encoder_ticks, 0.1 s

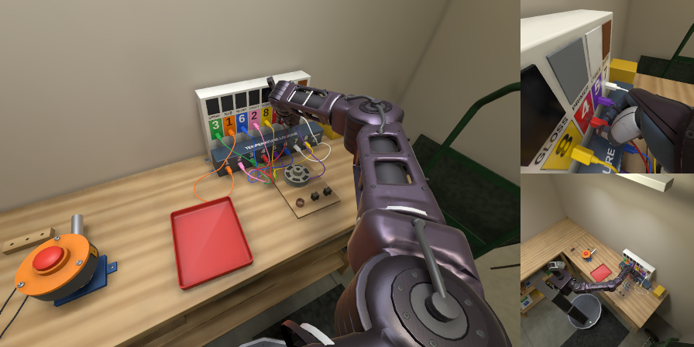R joints 88 58 -99 61 57 -63 132, 608 -496 132, 58 4 -81, -21 -96 -20, 1, tips 15 30 104, 13 49 106, 6 38 53, -9 36 47, -18 35 43. Torso joints 677. Base. Head -37 46. Camera 115 -26 552, 56 -43 -71, -60 -80 1
3044,2706,921,2738,2696,1329,3550,1,15,30,104,13,49,106,6,38,53,-9,36,47,-18,35,43,677,0,0,2048,1628,2571

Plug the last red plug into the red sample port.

3045,2709,921,2745,2694,1326,3554,0,16,30,104,13,48,106,6,38,53,-9,36,47,-18,34,44,677,0,0,2048,1628,2571
